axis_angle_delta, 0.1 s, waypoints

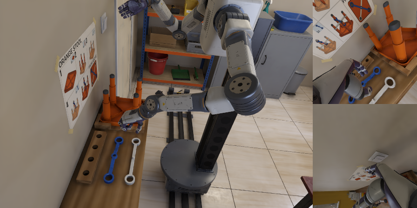R 506 -66 544, -3 99 14, 90 8 -43, 96, tips 15 -12 123, 21 106 124, 4 106 125, -13 107 122, -28 104 102. L 423 391 139, -1 0 -100, -97 25 1, 38, tips 15 -20 125, 23 -73 126, 6 -73 125, -10 -41 66, -22 -39 59. Base. Camera 347 1073 839, -2 -78 -62, -99 -5 10

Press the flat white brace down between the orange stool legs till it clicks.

right position: 0.0 0.0 0.0
left position: -1.7 5.7 -4.9; rotation: 0.02 -0.05 1.00 9.3; gripper: 3.9; thumb: 0.0 0.1 0.0; index: 0.0 0.0 0.0; middle: -0.1 -0.1 0.0; ring: 0.0 0.0 0.0; little: 0.1 0.0 0.0
base: 0.0 0.0 0.0
